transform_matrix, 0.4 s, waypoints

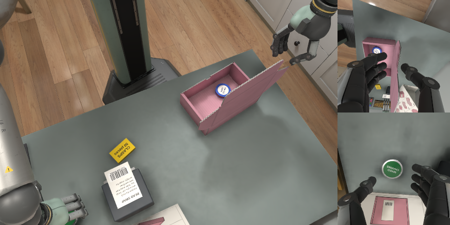R 573 -584 59, -1 1 -100, 3 100 1, 76, tips 0 -47 145, 23 46 147, 0 46 147, -23 45 146. L 598 185 249, 2 -20 -98, 100 0 2, 29, tips 0 24 145, 23 -23 146, 0 -22 146, -23 -23 147. Base. Camera 769 -356 835, -34 24 -91, 58 81 0
right matrix: -1.000 0.026 -0.009 0.573 0.026 1.000 0.010 -0.584 0.009 0.010 -1.000 0.059; gripper: 0.076; thumb: 0.000 -0.047 0.145; index: 0.023 0.046 0.147; middle: 0.000 0.046 0.147; ring: -0.023 0.045 0.146
left matrix: 0.000 1.000 0.019 0.598 0.980 0.003 -0.197 0.185 -0.197 0.019 -0.980 0.249; gripper: 0.029; thumb: 0.000 0.024 0.145; index: 0.023 -0.023 0.146; middle: 0.000 -0.022 0.146; ring: -0.023 -0.023 0.147
base: 0.000 0.000 0.000

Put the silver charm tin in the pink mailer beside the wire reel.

right matrix: -0.999 0.036 -0.004 0.566 0.036 0.999 0.004 -0.586 0.005 0.004 -1.000 0.015; thumb: 0.000 -0.048 0.145; index: 0.023 0.045 0.147
left matrix: 0.000 1.000 0.018 0.598 0.980 0.003 -0.197 0.185 -0.197 0.018 -0.980 0.249; gripper: 0.030; thumb: 0.000 0.025 0.145; index: 0.023 -0.023 0.147; middle: 0.000 -0.023 0.146
